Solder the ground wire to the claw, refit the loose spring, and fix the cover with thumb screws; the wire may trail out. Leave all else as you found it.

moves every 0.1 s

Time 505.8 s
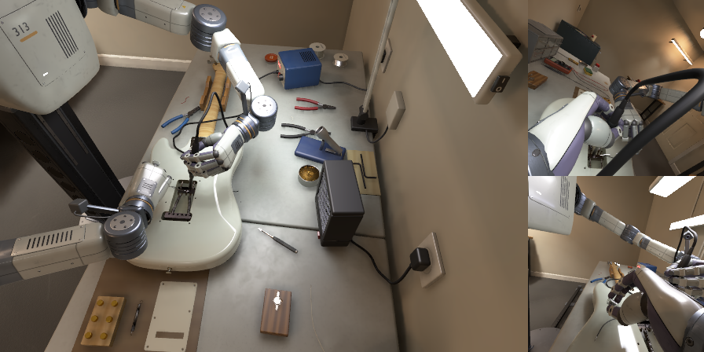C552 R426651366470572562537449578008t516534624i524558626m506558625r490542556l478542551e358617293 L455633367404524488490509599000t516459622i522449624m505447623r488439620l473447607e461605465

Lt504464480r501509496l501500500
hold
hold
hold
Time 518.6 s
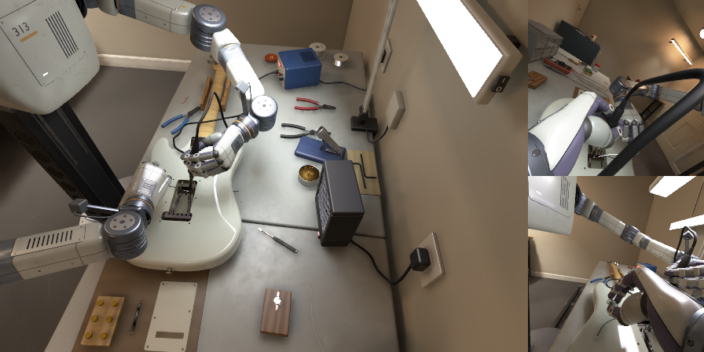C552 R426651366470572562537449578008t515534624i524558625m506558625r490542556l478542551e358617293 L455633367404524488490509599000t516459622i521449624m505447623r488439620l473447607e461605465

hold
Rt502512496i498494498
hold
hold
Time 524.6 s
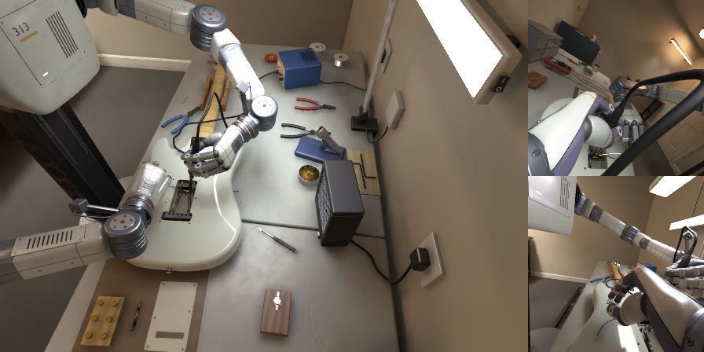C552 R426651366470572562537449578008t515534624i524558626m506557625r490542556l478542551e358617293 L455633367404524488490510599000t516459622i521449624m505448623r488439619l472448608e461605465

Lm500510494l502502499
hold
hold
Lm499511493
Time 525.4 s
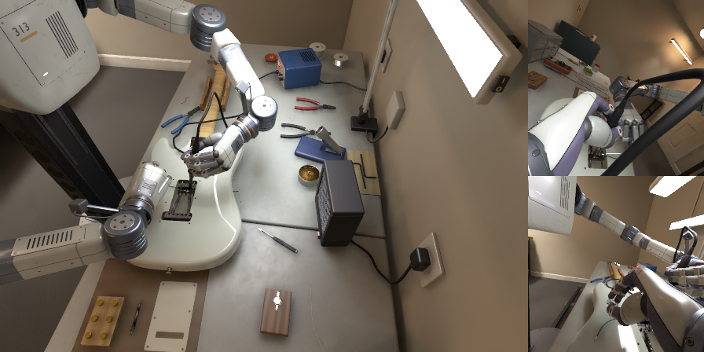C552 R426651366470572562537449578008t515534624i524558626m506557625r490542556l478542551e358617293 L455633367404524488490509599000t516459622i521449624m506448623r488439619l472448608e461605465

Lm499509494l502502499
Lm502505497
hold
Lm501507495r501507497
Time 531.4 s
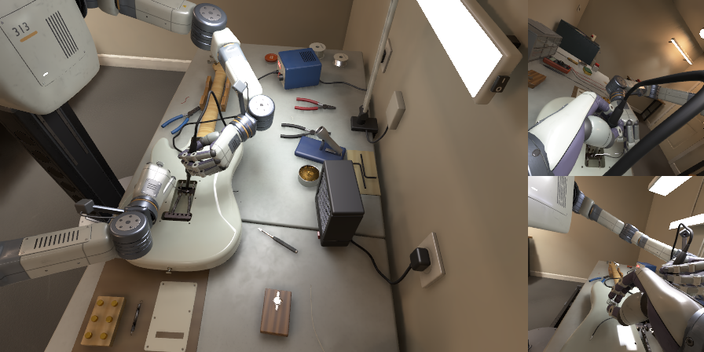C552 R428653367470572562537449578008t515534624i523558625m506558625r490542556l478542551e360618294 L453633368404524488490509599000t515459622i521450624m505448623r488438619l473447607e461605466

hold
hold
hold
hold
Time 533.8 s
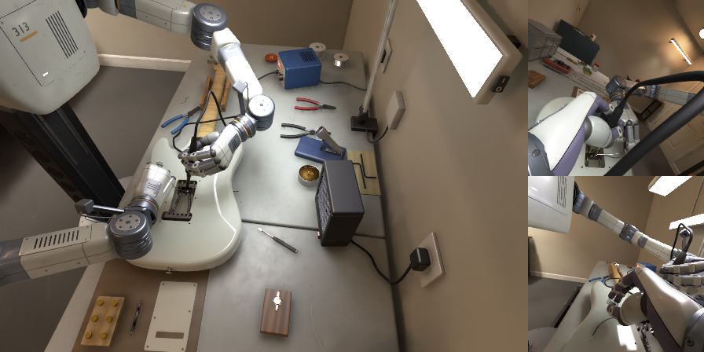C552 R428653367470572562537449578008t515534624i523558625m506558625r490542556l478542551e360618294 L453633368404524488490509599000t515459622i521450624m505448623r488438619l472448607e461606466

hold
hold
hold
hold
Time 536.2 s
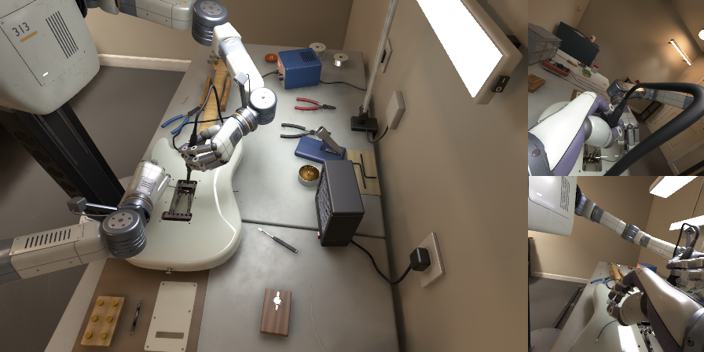C552 R425651367470572562537449578008t515534624i523558625m506558625r490542556l478542551e358616293 L454628368404524488490509599000t515459622i521450624m505448623r488438619l472448607e462603467

Rt502512496i500495499
hold
hold
hold
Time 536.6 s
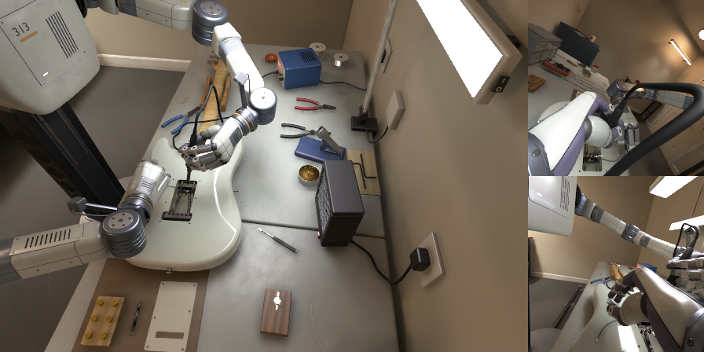C552 R425651367470572562537449578008t516535624i525558626m506558625r490542556l478542551e358616293 L454628368404524488490509599000t515459622i521450624m505448623r488438619l472448607e462603467

hold
hold
hold
hold
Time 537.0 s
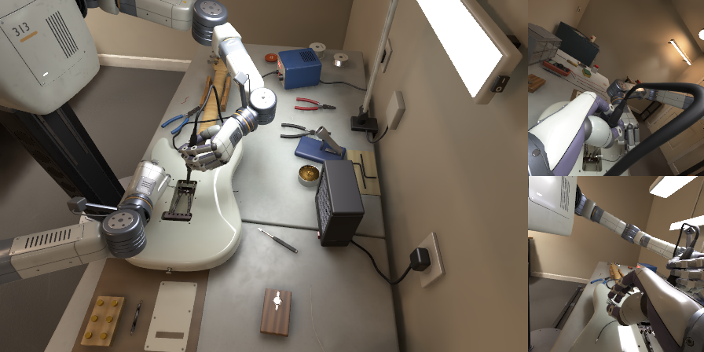C552 R425651367470572562537449578008t516535624i525558626m507558625r490542556l478542551e358616293 L454628368404524488490509599000t515459622i521450624m505448623r488438619l472448607e462603467

hold
hold
hold
hold
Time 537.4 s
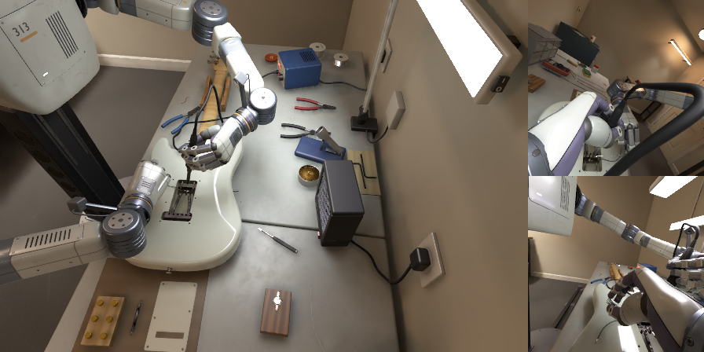C552 R425651367470572562537449578008t516535624i525558626m507558625r490542556l478542551e358616293 L454628368404524488490509599000t515459622i521450624m505448623r488438619l472448607e462603467

hold
hold
Rt500511497
hold
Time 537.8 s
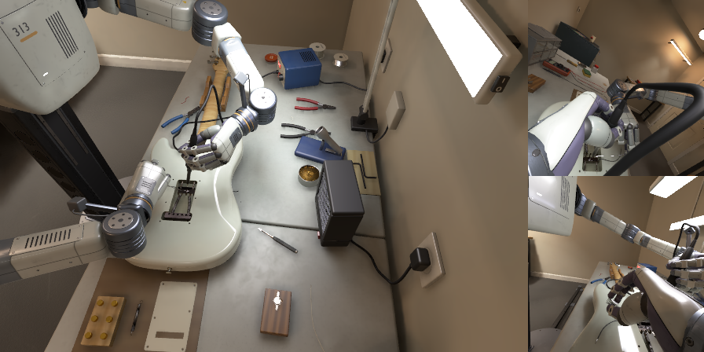C552 R425651367470572562537449578008t516535624i525558626m507558625r490542556l478542551e358616293 L454628368404524488490509599000t515459622i521450624m505448623r488438619l472448607e462603467

hold
hold
hold
hold
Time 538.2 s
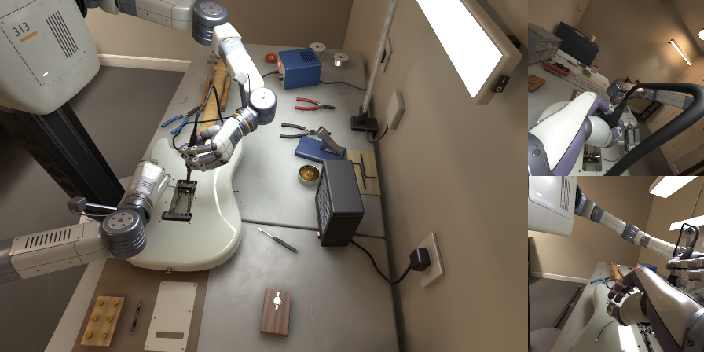C552 R425651367470572562537449578009t516534624i524558626m506558625r490542556l478542551e358616293 L454628368404524488490509599000t515459622i521450624m505448623r488438619l472448607e462603467

hold
hold
hold
hold
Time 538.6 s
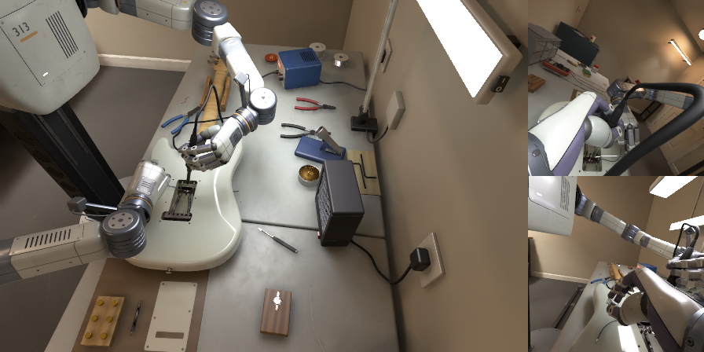C552 R425651367470572562537449578009t516534624i524558626m506558625r490542556l478542551e358616293 L454628368404524488490509599000t515459622i521450624m505448623r488438619l472448607e462603467

hold
hold
hold
hold
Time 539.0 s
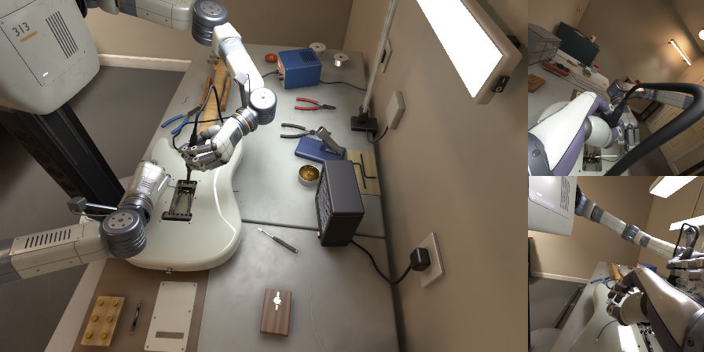C552 R425651367470572562537449578009t516534624i524558626m506558625r490542556l478542551e358616293 L454628368404524488490509599000t515459622i521450624m505448623r488438619l472448607e462603467

hold
hold
hold
hold
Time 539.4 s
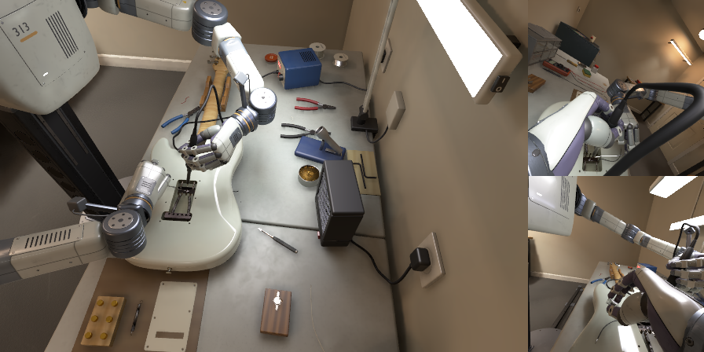C552 R425651367470572562537449578009t516534624i524558626m506558625r490542556l478542551e358616293 L454628368404524488490509599000t515459622i521450624m505448623r488438619l472448607e462603467

hold
hold
hold
Lt506464479i497523487l502501500
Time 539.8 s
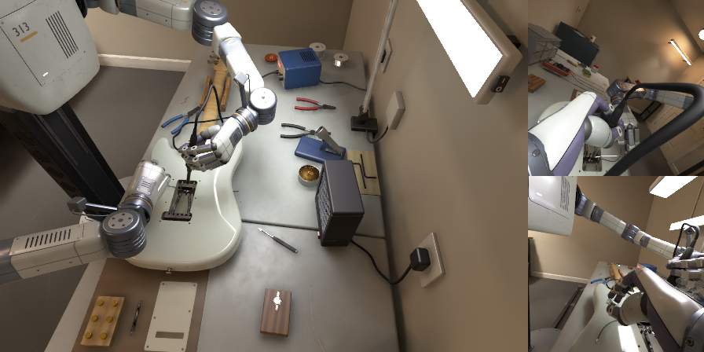C552 R425651367470572562537449578009t516534624i524558626m506558625r490542556l478542551e358616293 L454628368404524488490509599000t515459622i521450624m505448623r488438619l472448607e462603467

hold
hold
hold
hold
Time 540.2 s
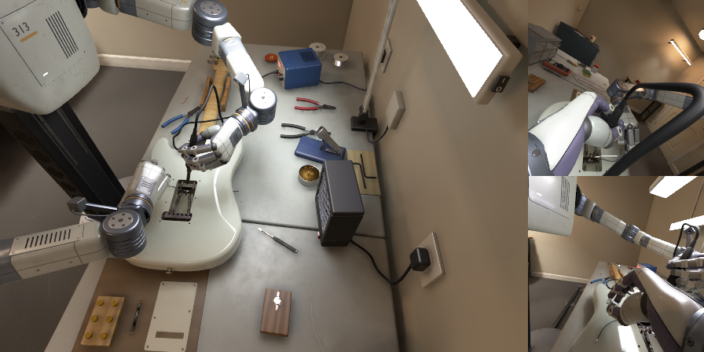C552 R425651367470572562537449578009t516534624i524558626m506558625r490542556l478542551e358616293 L454628368404524488490509599000t516459622i522450624m505448623r488438619l473448607e462603467

hold
hold
hold
hold
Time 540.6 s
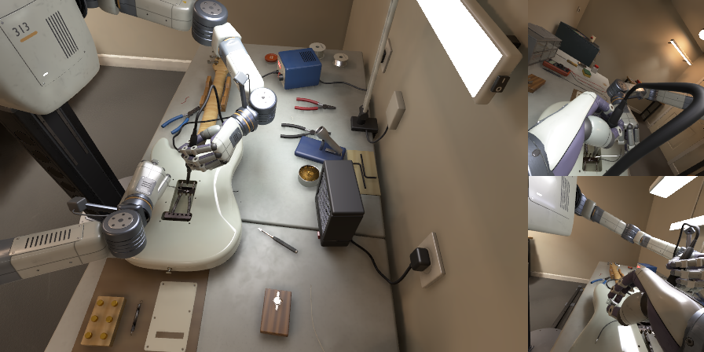C552 R425651367470572562537449578009t516534624i524558626m506558625r490542556l478542551e358616293 L454628368404524488490509599000t516459622i522450624m505448623r488438619l473448607e462603467

Ri498494498
hold
hold
hold
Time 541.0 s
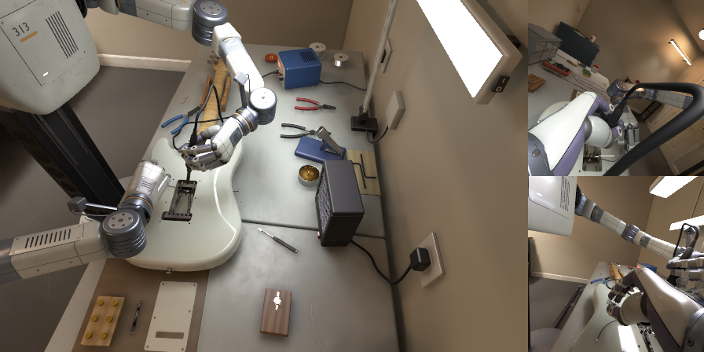C552 R425651367470572562537449578008t516534624i524558626m506558625r490542556l478542551e358616293 L454628368404524488490509599000t516459622i522450624m505448623r488438619l473448607e462603467

hold
hold
hold
hold
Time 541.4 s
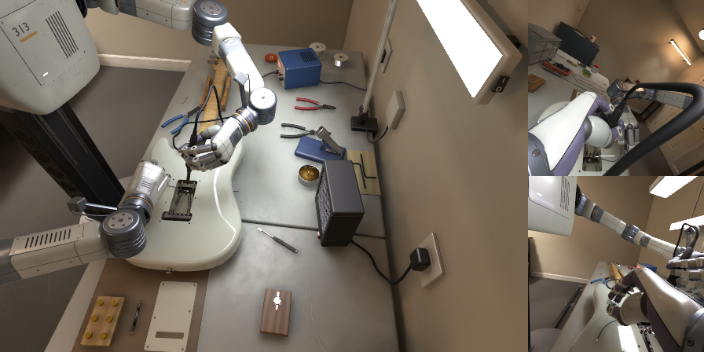C552 R425651367470572562537449578008t516534624i524558626m506558625r490542556l478542551e358616293 L454628368404524488490509599000t516459622i522450624m505448623r488438619l473448607e462603467

hold
hold
hold
hold
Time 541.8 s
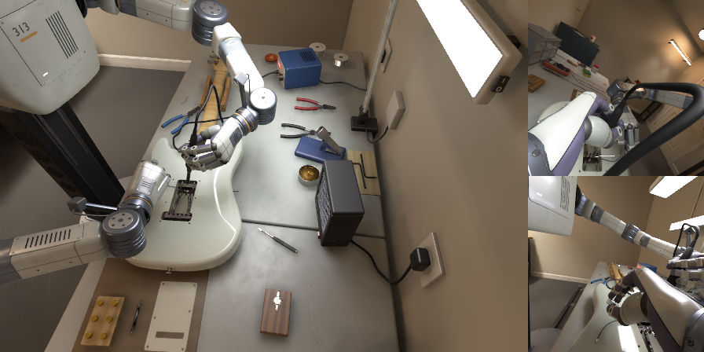C552 R425651367470572562537449578008t516534624i524558626m506558625r490542556l478542551e358616293 L454628368404524488490509599000t516459622i522450624m505448623r488438619l473448607e462603467

hold
hold
hold
hold
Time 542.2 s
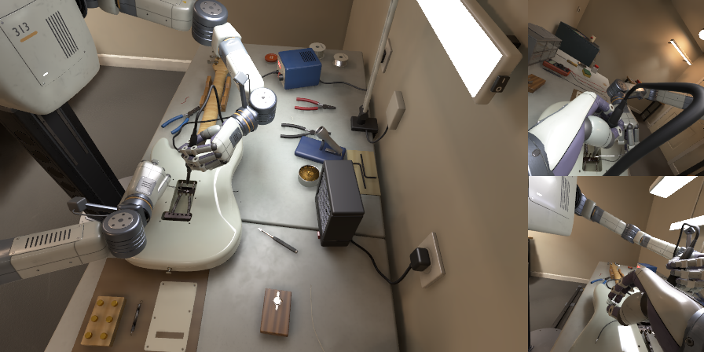C552 R425651367470572562537449578008t516534624i524558626m506558625r490542556l478542551e358616293 L454628368404524488490509599000t516459622i522450624m505448623r488438619l473448607e462603467

hold
hold
hold
hold
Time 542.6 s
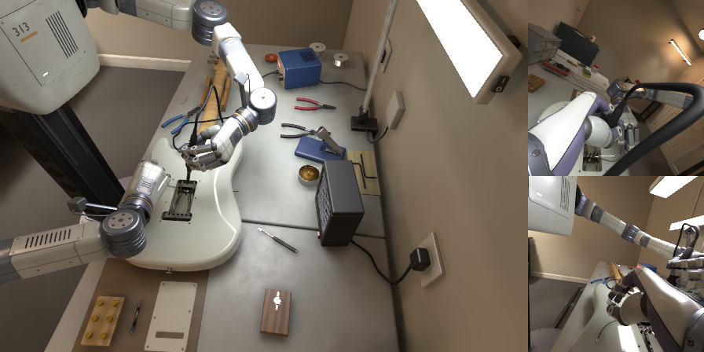C552 R425651367470572562537449578008t516534624i524558626m506558625r490542556l478542551e358616293 L454628368404524488490509599000t516459622i522450624m505448623r488438619l473448607e462603467

hold
hold
hold
hold
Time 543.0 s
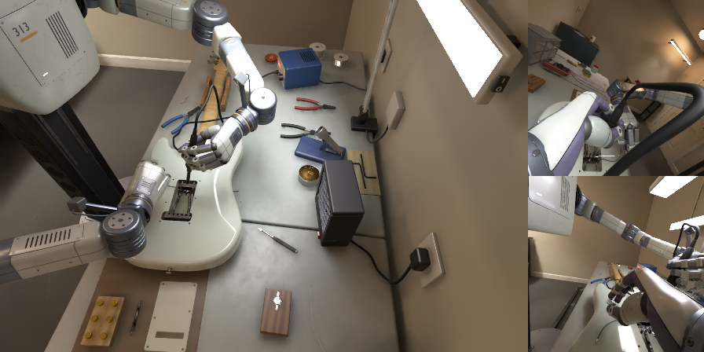C552 R425651367470572562537449578008t516534624i524558626m506558625r490542556l478542551e358616293 L454628368404524488490509599000t516459622i522450624m505448623r488438619l473448607e462603467

hold
hold
hold
hold
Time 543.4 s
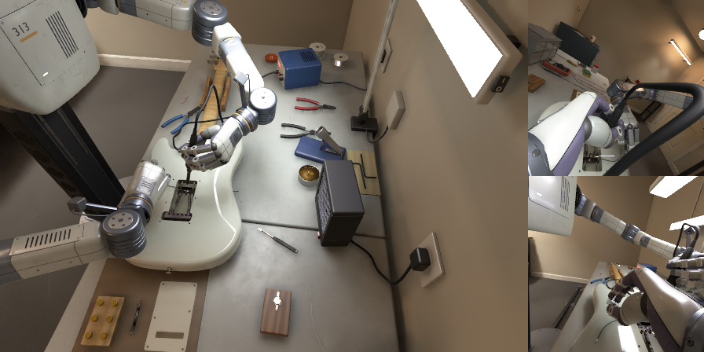C552 R425651367470572562537449578008t516534624i524558626m506558625r490542556l478542551e358616293 L454628368404524488490509599000t516459622i522450624m505448623r488438619l473448607e462603467

hold
hold
hold
Rm499495498
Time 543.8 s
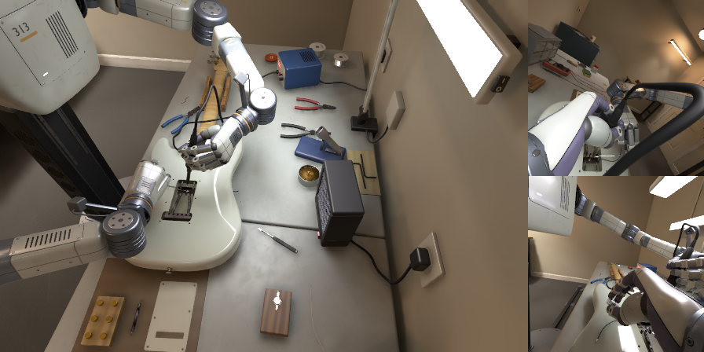C552 R425651367470572562537449578008t516534624i524558626m506558625r490542556l478542551e358616293 L454628368404524488490509599000t516459622i522450624m505448623r488438619l473448607e462603467

hold
hold
hold
hold
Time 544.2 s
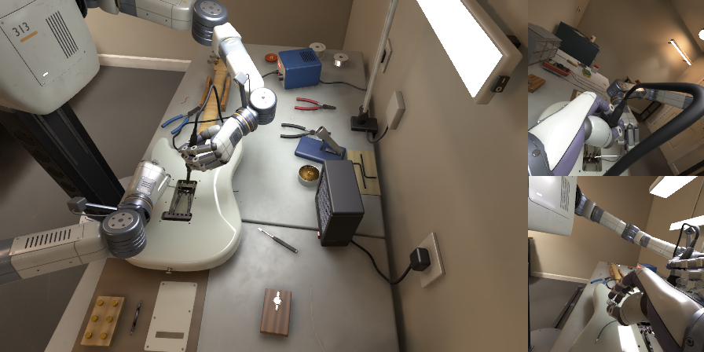C552 R425651367470572562537449578009t515534624i524558626m506558625r490542556l478542551e358616293 L454628368404524488490509599000t516459622i522450624m505448623r488438619l473448607e462603467

hold
hold
hold
hold
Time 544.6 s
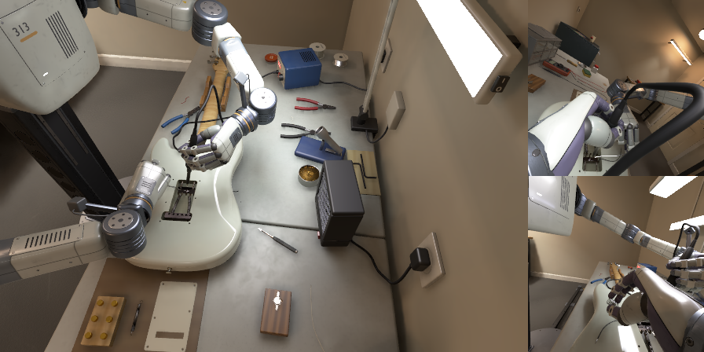C552 R425651367470572562537449578009t515534624i524558626m506558625r490542556l478542551e358616293 L454628368404524488490509599000t516459622i522450624m505448623r488438619l473448607e462603467

hold
hold
hold
hold
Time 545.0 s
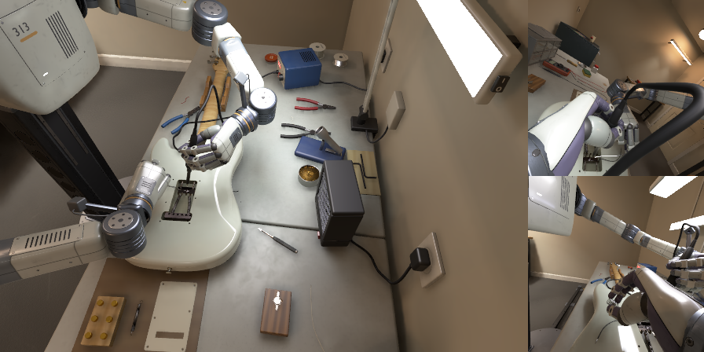C552 R425651367470572562537449578009t515534624i524558626m506558625r490542556l478542551e358616293 L454628368404524488490509599000t516459622i522450624m505448623r488438619l473448607e462603467

hold
hold
hold
hold
